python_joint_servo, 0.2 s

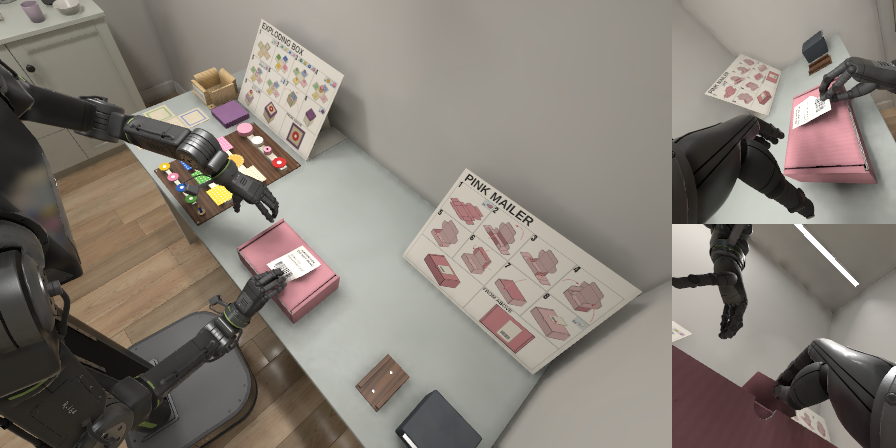R joints -17 11 -25 76 21 64 -11, 399 -123 101, 97 18 -17, 18 -6 98, 0, tips 12 33 104, 15 40 105, 4 43 104, -10 37 101, -23 40 92. L joints 27 34 -56 117 33 -60 13, 420 26 152, 4 -5 -100, -64 77 -6, 81, tips 12 8 104, 18 -87 105, 4 -87 105, -11 -88 102, -23 -86 87. Torso joints 861. Base. Camera 270 -490 858, 36 44 -82, 83 -56 5
right.servo_j([-0.293, 0.191, -0.434, 1.321, 0.368, 1.109, -0.193])
right.gripper.move(0.000)
right.move_thumb(0.012, 0.033, 0.104)
right.move_index(0.015, 0.040, 0.105)
right.move_middle(0.004, 0.043, 0.104)
right.move_ring(-0.010, 0.037, 0.101)
right.move_little(-0.023, 0.040, 0.092)
left.servo_j([0.470, 0.600, -0.982, 2.035, 0.584, -1.055, 0.223])
left.gripper.move(0.081)
left.move_thumb(0.012, 0.008, 0.104)
left.move_index(0.018, -0.087, 0.105)
left.move_middle(0.004, -0.087, 0.105)
left.move_ring(-0.011, -0.088, 0.102)
left.move_little(-0.023, -0.086, 0.087)
torso.move(0.861)
base.move(0.000, 0.000, 0.000)

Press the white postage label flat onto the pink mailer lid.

right.servo_j([-0.292, 0.187, -0.435, 1.316, 0.367, 1.111, -0.194])
right.move_thumb(0.016, 0.049, 0.098)
right.move_index(0.016, 0.031, 0.102)
right.move_middle(0.004, 0.039, 0.102)
right.move_ring(-0.010, 0.036, 0.100)
left.servo_j([0.546, 0.525, -1.023, 1.942, 0.650, -1.092, 0.150])
left.gripper.move(0.080)
left.move_little(-0.024, -0.086, 0.086)
